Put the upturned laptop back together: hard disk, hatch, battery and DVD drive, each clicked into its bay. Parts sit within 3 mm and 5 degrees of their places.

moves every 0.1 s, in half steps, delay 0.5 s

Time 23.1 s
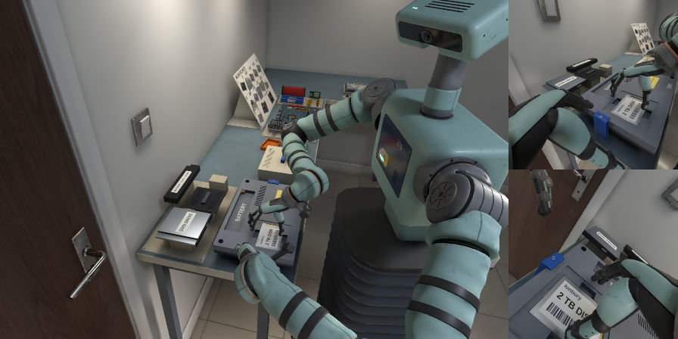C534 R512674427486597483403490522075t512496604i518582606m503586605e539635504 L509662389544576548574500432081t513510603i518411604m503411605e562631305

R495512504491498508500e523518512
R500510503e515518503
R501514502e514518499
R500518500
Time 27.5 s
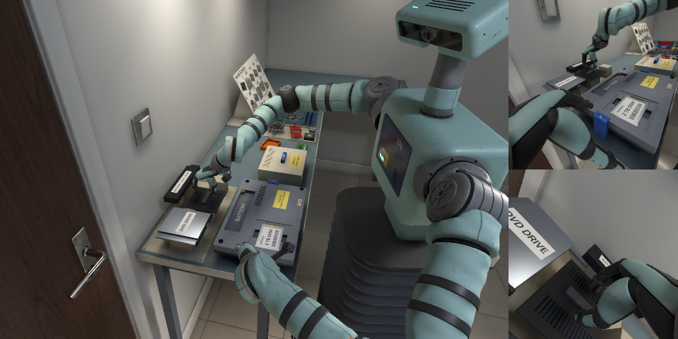C534 R464673465500600500403500523029t513519605i517560605m503560606e533609516 L509662389544576548574500432081t513510603i518411604m503411605e562630305

Rt500505500i500494500m500494500
R504498502t500505500i500494500m500494500
Rt500501500i500494500m500499499
Rt500505498i500498499m500497498
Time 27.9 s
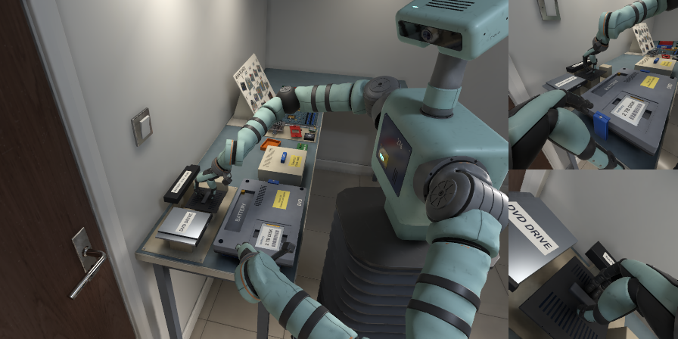C534 R464675465500600500403500523017t513524605i517555605m503553606e533610516 L509662389544576548574500432081t513510603i518411604m503411605e562630305

Rt501510497i500496498m500497498
Rt501515495i500493497m500495498
R501494502i500492497
R501480502m501494498
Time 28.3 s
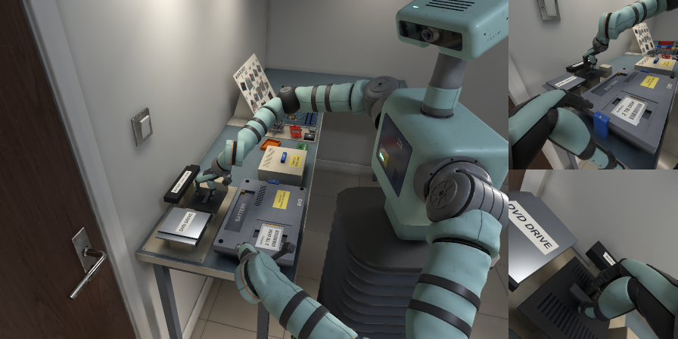C534 R464675465500600500403500523011t513526605i518550606m503549606e533610516 L509662389544576548574500432081t513510603i518411604m503411605e562630305

R504464499i499492497
R514448492
R529440479
R554462462
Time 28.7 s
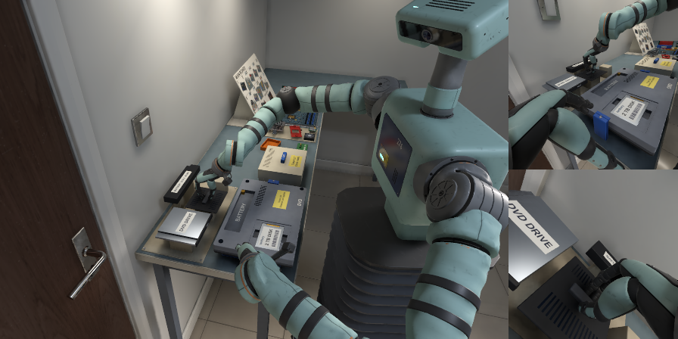C534 R464675466500600500403500523010t513528605i518550605m503550606e533610516 L509662389544576548574500432081t513510603i518411604m503411605e562630305

R577488443
R588500437e489502480
R589502436
R588502434499502498500
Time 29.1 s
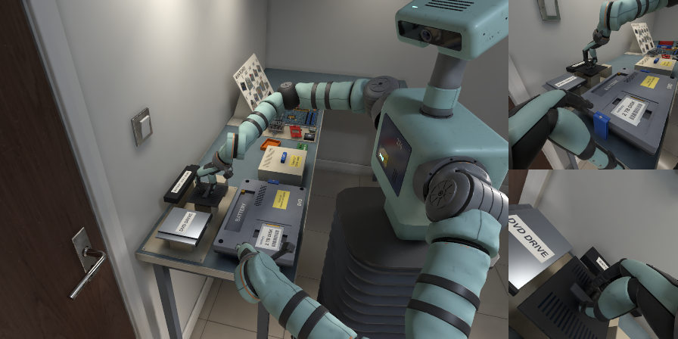C534 R467666463500600500403500523009t513527605i518549605m504549606e533605518 L509662389544576547573500432081t513510603i518411604m503411605e562630305

R587502435
R589502436
R588502437
R579502442
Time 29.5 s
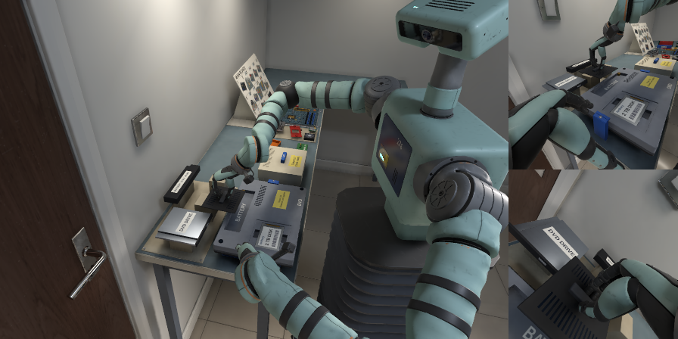C534 R485665450500600500403499523009t513527605i518549605m504549606e531605514 L509662389544576548574500432081t513510603i518411604m503411605e562631305

R571504448
R557516462
R538528474
R521530488
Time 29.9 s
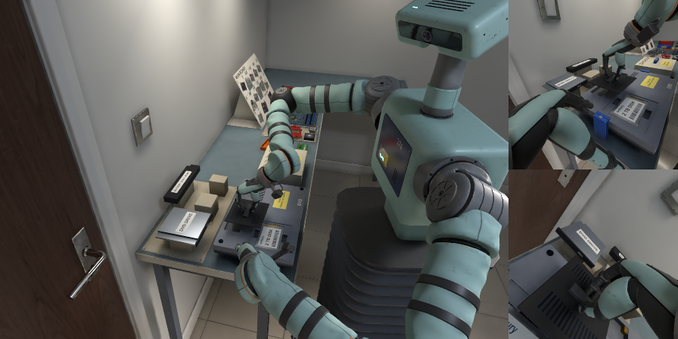C534 R503666435500600500403500524009t513527605i518549605m504549606e527608503 L509662389544576547573500432081t513510603i518411604m503411605e562630305

R509526498
R504514502
hold
hold
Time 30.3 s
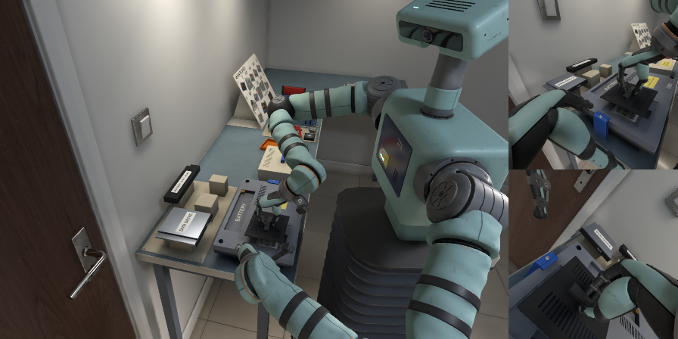C534 R515670426500600500403500524009t513527605i518549605m504549606e525611492 L509662389544576548573500432081t513510603i518411604m503411605e562630305

hold
R498500501503496500500
R497504503504494502500
R500506503504496502500
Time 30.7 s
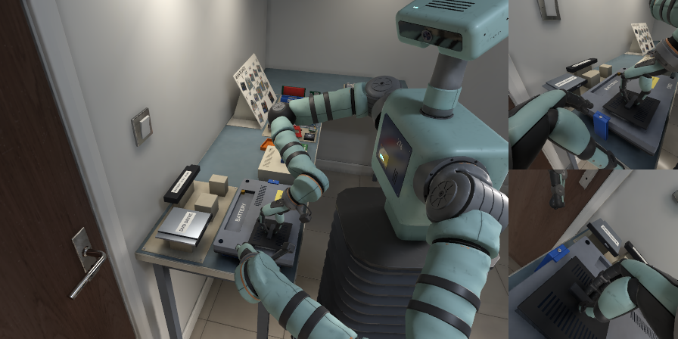C534 R516674425500600500403500524009t513527605i518549605m504549606e526614491 L509662389544576548573500432081t513510603i518411604m503411605e562630305

R501508502
R501508502
R501504502
hold
hold
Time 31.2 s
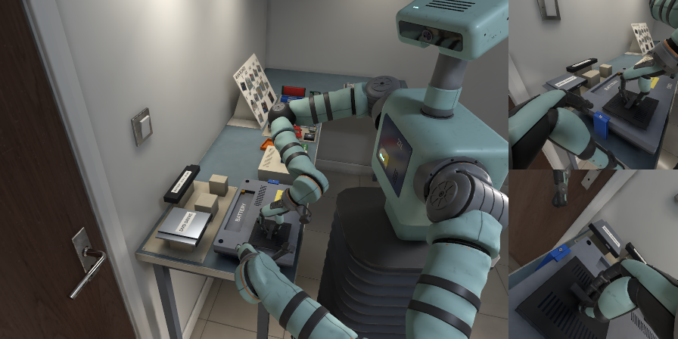C534 R516675425500600502402499521009t513527605i518549605m504549606e526614491 L509662389544576548574500432081t513510603i518411604m503411605e562630305

R504500502497502500500t501510497i500494498m500496498
R505502503494504499500t500503499i500498499m500499499
R504504502494504499500t500499500i500501500m500501500
R504508502t500498500i500501500m500501500
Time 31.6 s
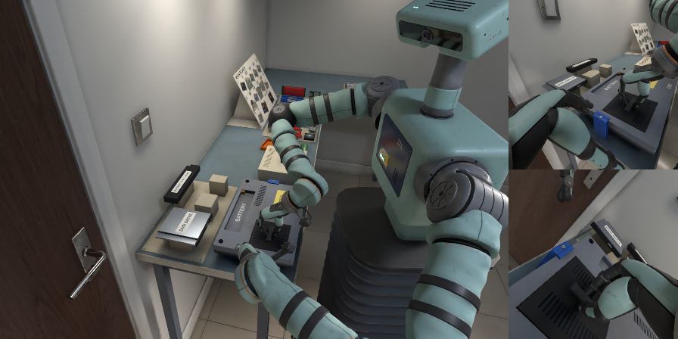C534 R516676425499600503402499521009t513527605i518549605m504549606e526615491 L509662389544576548574500432081t513510603i518411604m503411605e562630305

R504514502t500497500i500502500m500502500
R504518502t500496500i500503500m500503500
R504522502t500493500i500507500m500508500
R503522500t501485500i500514500m500515500
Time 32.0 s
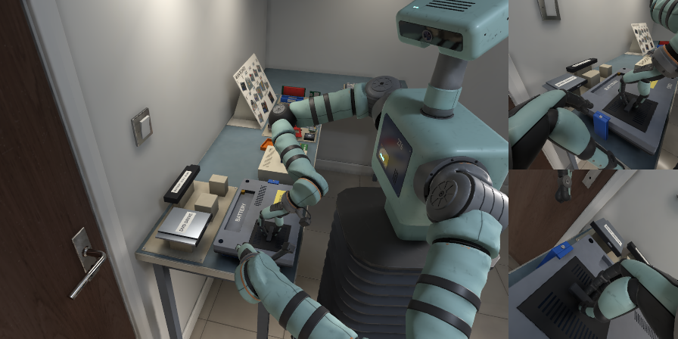C534 R516677425500600500403500523010t513527604i518550605m504550606e526616492 L509662389544576548574500432081t513510603i518411604m503411605e562630305

R503522500t501477501i500522500m500522500
Rt502467501i500530500m500528500
Rt502462500i500534499m500529499
Rt502461498i500531498m500524499
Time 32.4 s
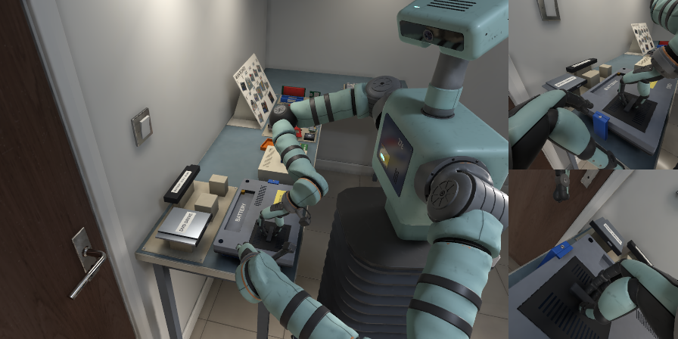C534 R516677426499600499403499523011t512527603i518551605m504551605e527616492 L509662389544576548574500432081t513510603i518411604m503411605e562631305

R507522502t504463496i500514498m500508500
R513520503t503465494i500494502m500493502
R517498502t504469493i500487503m500488502
R509472505501500504500t502489497i500490502m499493502
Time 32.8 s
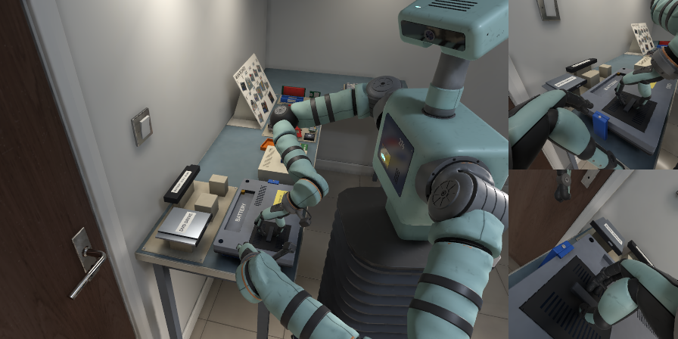C534 R516677425499600499403499523036t512521603i517567604m504572604e527616492 L509662389544576548573500432081t513510603i518411604m503411605e562631305

R482452519503500513500t499512503i500493501m499493501
R459448538505500522500t498518505m500496500
R442462552507500528500t498515504
R432478560509500534500t499509502
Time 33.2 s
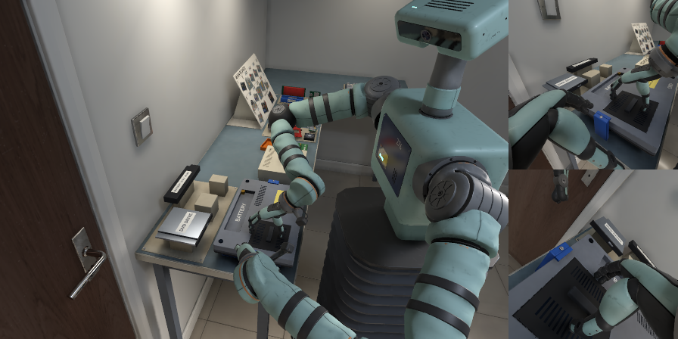C534 R515677426500600500403501523081t514488602i517585604m504588603e526616492 L508662389544576548574500432081t513510603i518411604m503411605e562631305

R431484561508500535500t500505501e517512550
R429486562508500535500t500504500e526530558
R426488565505500529500t500504500
R425490566505500522500i500497500m500498500
